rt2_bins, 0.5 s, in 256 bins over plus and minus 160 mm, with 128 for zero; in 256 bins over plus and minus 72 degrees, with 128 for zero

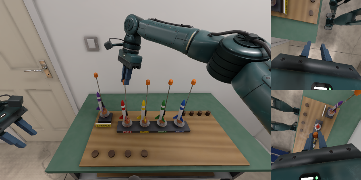R 527 40 338, -13 21 -97, 87 50 -1, 17. L 327 363 233, -2 -27 -96, -100 6 0, 34. Base. Head 0 35. Camera 117 -1 576, 82 -1 -57, -1 -100 0

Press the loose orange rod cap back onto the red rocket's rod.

0 128 127 122 127 129 128 255 128 128 128 128 128 128 177 128 128 128 128 128
